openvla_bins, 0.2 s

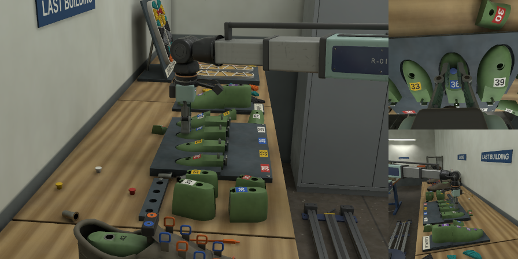R -24 -8 1419, -1 94 34, 10 -34 94, 15. Camera 517, 2 -94 -34

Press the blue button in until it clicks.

128 133 130 128 128 128 0
